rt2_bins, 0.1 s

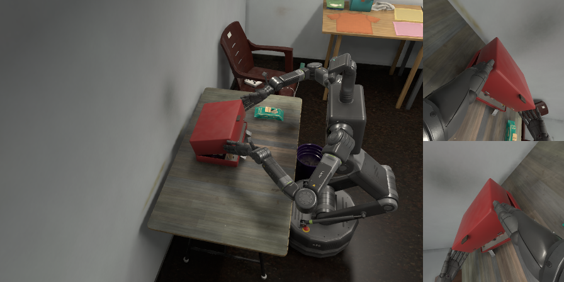R 530 -140 941, 20 97 -13, 84 -24 -49, 30, tips 55 104 74, 26 143 97, 4 153 102, -18 145 98, -40 123 85. L 530 136 939, 20 -97 -13, -84 -24 49, 30, tips 56 -104 75, 27 -144 97, 4 -153 101, -18 -145 97, -40 -121 88. Base. Camera 316 1461 2257, 20 -68 -71, -97 -24 -4

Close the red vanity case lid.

0 127 128 126 128 128 128 215 128 128 128 128 128 128 128 128 128 128 128 128 128 128 128 127 128 127 128 128 128 216 128 128 128 128 128 128 128 129 129 128 128 128 128 128 128 128 128 128
